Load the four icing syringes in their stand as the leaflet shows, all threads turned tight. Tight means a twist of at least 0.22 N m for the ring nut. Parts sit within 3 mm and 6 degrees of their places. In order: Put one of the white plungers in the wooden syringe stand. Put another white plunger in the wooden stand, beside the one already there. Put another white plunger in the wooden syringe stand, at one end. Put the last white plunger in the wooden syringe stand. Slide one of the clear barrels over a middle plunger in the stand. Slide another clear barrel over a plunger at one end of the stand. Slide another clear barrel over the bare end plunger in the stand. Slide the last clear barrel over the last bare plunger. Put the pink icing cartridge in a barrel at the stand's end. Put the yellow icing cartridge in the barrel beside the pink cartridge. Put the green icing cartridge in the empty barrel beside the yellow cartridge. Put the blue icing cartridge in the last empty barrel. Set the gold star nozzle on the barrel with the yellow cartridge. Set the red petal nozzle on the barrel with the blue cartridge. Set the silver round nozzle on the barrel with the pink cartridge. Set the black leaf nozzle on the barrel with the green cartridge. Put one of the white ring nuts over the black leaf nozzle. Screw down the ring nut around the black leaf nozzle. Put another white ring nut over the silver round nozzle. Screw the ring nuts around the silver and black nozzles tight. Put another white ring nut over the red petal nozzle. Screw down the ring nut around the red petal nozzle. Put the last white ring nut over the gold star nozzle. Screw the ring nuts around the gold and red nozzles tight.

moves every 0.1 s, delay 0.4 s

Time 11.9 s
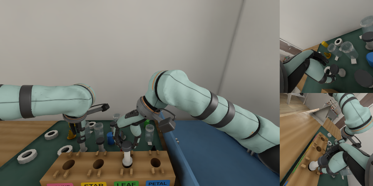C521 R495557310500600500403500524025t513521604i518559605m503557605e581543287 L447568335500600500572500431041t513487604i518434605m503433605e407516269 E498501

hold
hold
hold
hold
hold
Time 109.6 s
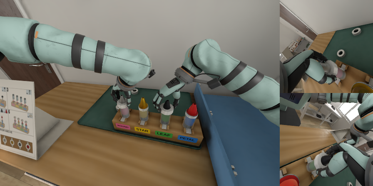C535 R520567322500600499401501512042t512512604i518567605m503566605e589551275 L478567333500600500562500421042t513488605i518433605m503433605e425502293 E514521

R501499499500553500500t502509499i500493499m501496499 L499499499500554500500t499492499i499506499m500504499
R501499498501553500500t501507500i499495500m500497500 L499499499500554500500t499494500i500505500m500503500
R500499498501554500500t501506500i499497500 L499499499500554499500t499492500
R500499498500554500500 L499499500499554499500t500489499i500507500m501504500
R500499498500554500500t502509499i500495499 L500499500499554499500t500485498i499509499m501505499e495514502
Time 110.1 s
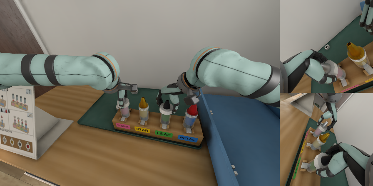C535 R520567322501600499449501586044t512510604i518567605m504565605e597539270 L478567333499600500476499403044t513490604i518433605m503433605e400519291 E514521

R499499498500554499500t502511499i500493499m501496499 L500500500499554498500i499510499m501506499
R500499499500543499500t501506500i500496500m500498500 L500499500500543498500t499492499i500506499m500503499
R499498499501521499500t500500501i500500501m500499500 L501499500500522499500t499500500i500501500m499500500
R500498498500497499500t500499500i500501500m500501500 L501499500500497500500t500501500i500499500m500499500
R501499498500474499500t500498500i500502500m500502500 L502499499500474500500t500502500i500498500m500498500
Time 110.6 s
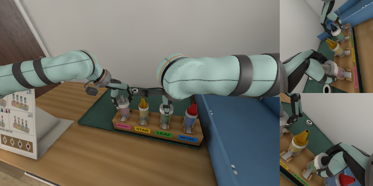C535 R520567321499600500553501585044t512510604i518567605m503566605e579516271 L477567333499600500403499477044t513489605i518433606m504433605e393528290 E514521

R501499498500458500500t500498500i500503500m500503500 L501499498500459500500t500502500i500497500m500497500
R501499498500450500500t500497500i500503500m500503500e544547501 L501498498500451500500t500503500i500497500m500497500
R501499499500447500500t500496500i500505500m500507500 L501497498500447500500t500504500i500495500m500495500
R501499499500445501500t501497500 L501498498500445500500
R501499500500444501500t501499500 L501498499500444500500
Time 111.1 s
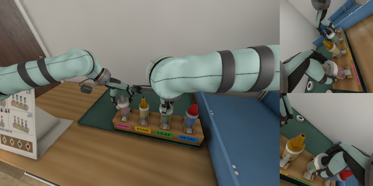C535 R520567321500600500531500595049t512507605i518569606m503568606e583519271 L477567333500600500411500454049t513492605i518431606m503431605e392527288 E514521

R502498500500444501500 L501498499501444500500e538473514
R502498500500445501500 L501498499501445501500
R501499499500445501500e489531510 L501497498500445502500
R500499499500445501500 L501498498500445502500
R499499500500445501500 L500498498500445502500
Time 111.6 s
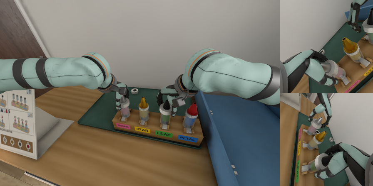C535 R520567321501600499434501575058t513504605i518574606m503574606e597542270 L477567333501600499493499400057t513495605i518426606m503426605e402516291 E514521

R499498500500455501500t500504500i500496500m500495500 L500497498500455501500t500496500i500504500m500505500
R499498498500476500500 L500497498500476501500
Ri500496500m500495500 L499498498500493501500t500496500i500504500m500505500
Rt500504500i500496500m500495500 L499498498t500496500i500504500m500504500
Ri500495500 Lt500496500i500504500
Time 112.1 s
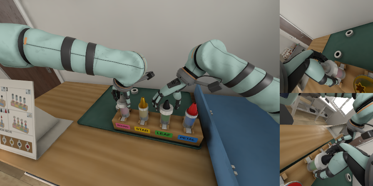C535 R520567321499600500401499486057t513505605i518574606m503574606e586551276 L477567333501600500579499439056t513495605i518426606m503427605e429500292 E514521

Rt500503500 Lt500496500
R500499500t500505499m500498499 Lt500489499i499507499m500504499
Rt501520497i500489498m500494498 Lt501475495i499515497m500509498
Rt502532492i499480496m501490497 Lt503466490i499522495m500512497
Rt502530493i499481496 Lt502470492i499518496m501510497
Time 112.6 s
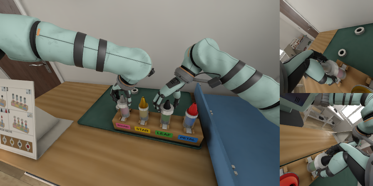C535 R520567321500600500402500481046t513509605i518568606m503567606e585550277 L477567333500600500583500444046t513491605i518432606m503432605e431499292 E514521

Rt502526494i499482497m501489498 Lt502474494i499518497m501511498
R500498498500508500500t501519497i500487498m500492499 L500498499500508500500t501482497i499513498m501508499
R500499498500529500500t501514498i500490499m500494499 L500499499500529500500t501488498i500509499m500506499
R500499499500546500500t501510499i499493499m500495499 L499499498500546500500t500491499i500507499m500505499
R500499499501553500500t501507499i499495499m500496499 L499499498500552499500t500493500i500505500m501504500
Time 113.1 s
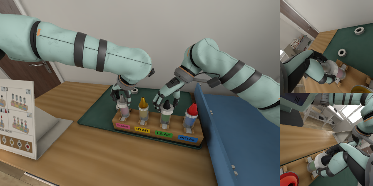C535 R520567321500600500402500483043t513512605i518567605m504566605e585550277 L477567333500600500582500443043t513488605i518433605m503433605e431499292 E514521

R500499499501554500500t502506500i499496500m500497500e519485487 L499499498500554499500t500494500i499504500m501503500
R501499498500553500500t502506500 L499499499500554499500
R501499498500553501500t502508500i500495500 L499499500500554499500t500491499i499506499m500504499
R500499498500554501500t501511499i500493499m500495499 L499499499500554499500t500487498i500508499m500505499
R500499498500554500500t501514498i500491499m500494499 L500499499500554499500t500485498i500509499m500506499
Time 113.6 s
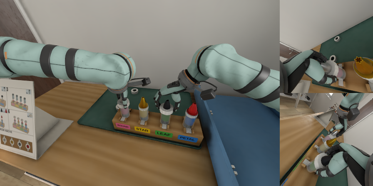C535 R520567322501600500418501557044t512510604i518567605m503566605e597546271 L477567333500600500518500402045t513490605i518432605m503433606e409512293 E514521

R500499498500554499500 L500499500500554499500
R499499498500554499500t502513498i499492499m500495499 L500499500500554499500t499487498
R499499498500554499500t502511499i499493499 L500499500499554499500t499488499i500508500m501505499
R500499499501545499500t501507500i500496500m500497500 L501499500499545499500t499493499i500505499m501503499e510513514
R500499499501524499500t500501500i500499500m500499500 L501499499500524499500t500499500i500501500m500501500
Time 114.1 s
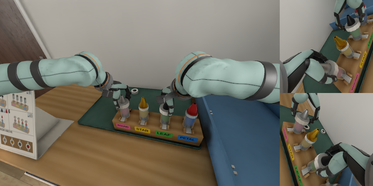C535 R520567321499600499505501600044t512511605i518567605m503566605e589525271 L477567333499600500426499433044t514489605i518433605m503434606e392526288 E514521

R500498499500500499500t500499500i501501500m500501500 L501499499500500500500t500501500i500499500m500499500
R501499498500477499500t500499500i500502500m500502500 L502499499499476500500t500501500i500498500m500498500
R501499498500460500500t500498500i500502500m500502500e538535504 L502498498499459500500t500502500i500498500m500498500
R501498498500450500500t500498500i500502500m500503500 L501498497500451500500t500502500i500498500m500497500
R502498498500446500500t500495500i500505500m501507500 L501498497501447500500t500505500i499495500m500493500
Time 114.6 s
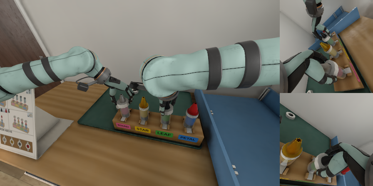C535 R520567321500600500559500581046t512509605i518568605m503567606e574511270 L477567333500600501401500485046t514491605i518432605m503433606e394530291 E514521

R502499499500445501500t501496500 L501498498500445500500t499504500m500494500
R502499500500445501500m501504500 L501498499500445500500m500496500
R502499501500445501500 L501498499501445500500t499501500i500499500e538473514
R501499500500445501500e501539505 L501498499501445501500
R500499499500445501500 L501497499500445502500
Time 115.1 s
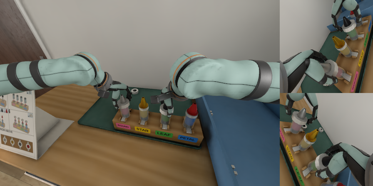C535 R519567321501600499473501596056t512505605i518573605m503573606e594533270 L477568333500600499451499413056t513495605i518427605m503427606e395522289 E514521

R500499499500445501500 L500498499500445502500
R500498500500445501500t500501500 L500498498500445502500
R499498499500453501500t500504500i500495500m500496500 L500497498500453501500t500496500i500504500m500504500
R499498499500474500500t500505500m500495500 L500497498501474501500t500495500i500505500m500505500
Ri500495500m500495500 L500498498500491501500
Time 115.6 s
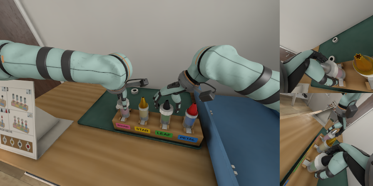C535 R520567321501600500403501525058t513504605i518574605m504574606e593550273 L477567333501600500551499414058t513496605i518426605m503426606e418506293 E514521

Rt500504500i500495500m500495500 Lt500496500i500505500m500505500
Rt500504500 Lt500496500i500504500
Rm500498500 Lt500497500i500502500m500502500
Rt501518498i499489499m500495499 Lt501483498i500510499m500505499
R500499499500507500500t502530493i499481496m500491497 L500498499500509500500t502470493i499519496m501510497
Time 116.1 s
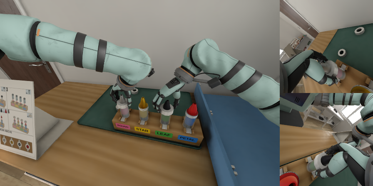C535 R520567321500600500402500481047t513509605i518568605m504568606e585550277 L477567333500600500583500445047t513491605i518431605m503431606e432499292 E514521

R500499499500526500500t502530492i499480496m500490497 L500499499500529500500t503468492i499521496m501511497
R500499499501542500500t502527493m500489497 L500499499500546500500t502471493m501512497
R500499498501548500500t502521496i499484498m500492499 L499499499500552500500t501477495i500516497m500509498
R500499499500549500500t502515497i499488498m500494499e518488488 L499499499500553499500t500483497i500512498m500507499
R500499499500548500500t502511499i500491499m500496500 L499499500500553499500t500488498i500509499m500505499
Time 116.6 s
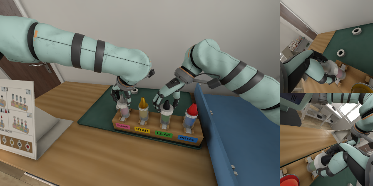C535 R520567321501600500400501507042t512512604i518567605m504566605e589550275 L477567333500600500563500423043t513488605i518433605m503433605e426502292 E514521

R500499499500548501500t502508499i500493499m500497499 L499499500500553499500t500491499i499506500m501504500
R501499498500548501500t502507500i500495500 L499499500500554499500t500493500i499505500m501503500
R501499498500549500500t502506500i499496500m500498500 L499499500500554499500t500494500i499504500
R500499498500549500500 L500499500500553499500t499493499
R500499498501541500500t501504500i500497500m500499500 L500499500500545499500t499495500i500503500m500502500
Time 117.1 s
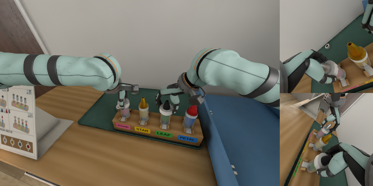C535 R520568322500600500438500578044t512510604i518567605m503566605e598541269 L478568333499600499479499402044t513489604i518433605m503433605e400519291 E514521

R500499499501522499500t500501500i500499500 L500499499500524499500t500499500i500501500m500501500
R500499499500499499500t500499500i501501500m500501500 L500499498500500499500t500501500i500499500m500499500
R500499498499477500500t500499500i500502500m500502500 L501499498499478500500t500501500i500498500m500498500
R501499498499461500500i500501500m500501500 L501499498499461500500i500499500e508487501
R501499499500452500500t500499500i500501500m500502500 L502498498500452500500t500501500i500499500m500498500
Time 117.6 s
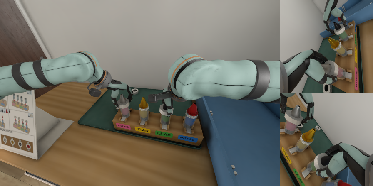C535 R520568321500600501507499600045t512509605i518567606m503566605e589524270 L478568333499600501414500448045t514491605i518433606m503433606e392527289 E514521

R501499499501456501500t500496500i500503500m500504500 L501497498501456500500t500504500i500497500m500496500
R501498499501475501500 L500497499501476500500t500503500
Rt500498500 L500498498501493500500i500497500
hold
Lt499500500
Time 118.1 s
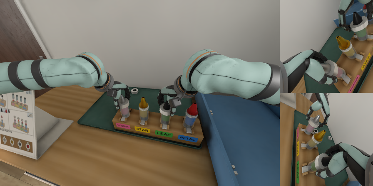C535 R519567321500600500444500583050t512507605i518570606m503569605e597539269 L477567333500600500464500407050t513493605i518430606m503430606e396521289 E514521

Rt501504500i500496500m500495500 Lt499496500i500503500m500505500
R500499498t501509500i500491500m500490500 Lt499491500i500509500m500510500
Rt501512500i500489500m500488500 L501499498t500489500i500510500m500512500
Rt500507500i500495500m500498500 Lt500490500i500510500m500506500
R500499499500504500500t500511499i499495499m501497499 L500499498500504500500t501490499i500504499m500503498
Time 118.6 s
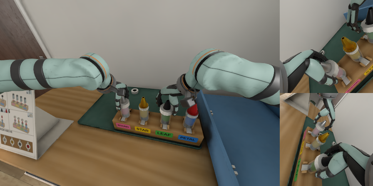C535 R520567321500600500439500579053t512506605i518571606m503571605e598540269 L477567333500600500470501405054t513494605i518428606m503428606e398520290 E514521

R500499499500515500500t502526495i499486497m501493497 L500499499500514500500t502475495i499513497m501507497
R500498499500524500500t503538488i499477493m501487495 L500498500500522500500t503462488i499522494m501512496
R500498500500527500500i499476494m500486496 L500498500500526500500m501513496
R500498500500528500500t504538488i499474493m500484496 L500498500500527500500t503462487i499526493m501516496
R500498500500530500500i499475493e482480505 L500499500500530500500
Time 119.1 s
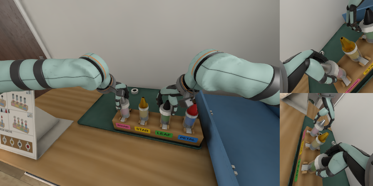C535 R519568321500600500447500585044t512510605i518566606m504566606e597538269 L477567333500600500461500408043t513490605i518433606m503434605e396521289 E514521

R500498499500531500500 L500499500500531500500
R501499499500529499500 L500499499500529500500
R500499499500526499500t506539487 L501499499500526500500e502506505
R500499499500523500500 L501499499500523500500t498462487i501526493
R501499499500519500500t511539487 L501499499500519500500
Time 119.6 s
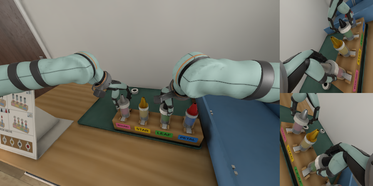C535 R519568321500600500505500600042t510511605i519565605m503566605e590526270 L477567333500600500417500445041t516488605i516433605m503435606e392526288 E514521

R501499498500514500500 L501499498500514500500t494463487
R501499498501509500500t509524496i497486497m500490498 L501499498500510500500t496476495i500516497m501508498
R501499498500505500500t502504500i499498500m500498500 Lt498496500i500503500m500501500
Rt501499500i500501500m500501500 Lt499501500i500499500m500499500
Rt502498500i500502500m500501500 Lt498501500i500499500m500498500
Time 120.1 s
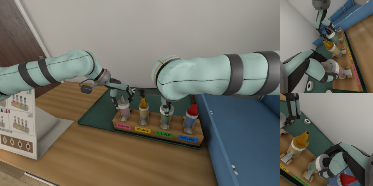C535 R519568322500600500537500593041t505512604i520564605m504566606e580517271 L477568334500600500403500475040t520488605i517433605m503437605e393529290 E514521

Rt502498500i500502500m500502500 Lt498501500i500498500m500497500
Rt502498500i500502500m500502500 Lt499502500i500498500m500497500
Rt503493500i499507500m500507500 Lt497507500i500493500m501492500
Rt505493500i498510499m500508499 Lt495508500i501491500m501492500
Rt505496501i498507500m500505500 Lt494505500i501494500
